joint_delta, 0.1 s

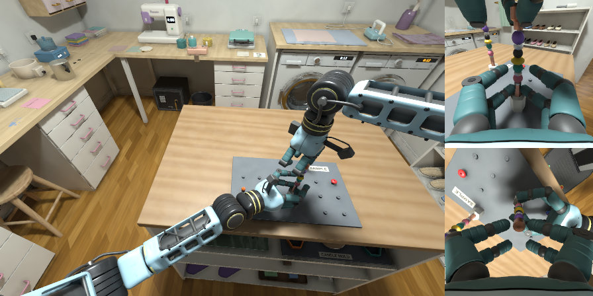R joints 105 43 -104 100 -80 84 97, 480 -168 150, 0 0 -100, -75 66 0, 21, tips 19 -19 109, 19 19 109, -19 18 109, -19 -18 109. L joints 19 9 -56 94 38 -14 73, 466 -180 82, 50 -86 -11, -87 -50 0, 32, tips 19 24 131, 19 -24 131, -19 -13 129, -19 9 128. Torso joints 721. Base. Camera 134 6 562, 69 6 -72, 9 -100 0

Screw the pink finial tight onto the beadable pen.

R490509517526492507161499t500499500i500500500m500500500r500500500 L500500500501500499500499t500500500i500500500m500515493r500487493 B500500500
